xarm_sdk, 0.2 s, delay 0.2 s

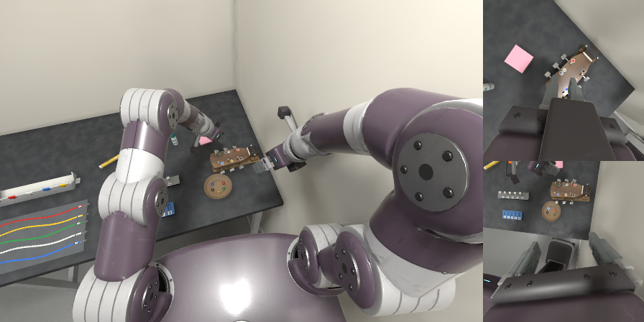R 331 -153 372, 36 24 -90, 40 -91 -8, 94. L 590 -18 182, 30 -35 -88, -75 -66 1, 22. Camera 11 -12 897, 53 -9 -84, -17 -99 0
right.set_servo_cartesian([330.8, -153.2, 372.0, -175.1, -25.3, 21.4])
right.set_gripper_position(850)
left.set_servo_cartesian([589.9, -18.1, 181.8, 179.7, -27.8, -48.7])
left.set_gripper_position(201)

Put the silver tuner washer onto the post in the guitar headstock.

finish()
